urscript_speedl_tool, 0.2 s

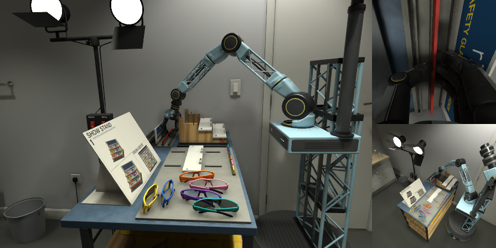R -137 410 1564, -29 96 4, -95 -29 11, 0, tips 0 -13 176, 30 10 178, 0 11 178, -30 11 178. Base. Camera 452, -1 22 98, 100 3 0

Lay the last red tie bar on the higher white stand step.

speedl(in_tool([-0.005, 0.018, -0.052, 0.00, 0.00, 0.00]), a=5)
rq_move(255)
set_thumb([0.000, 0.000, 0.000])
set_index([0.000, 0.000, 0.000])
set_middle([0.000, 0.000, 0.000])
set_ring([0.000, 0.000, 0.000])
set_base([0.000, 0.000, 0.00])
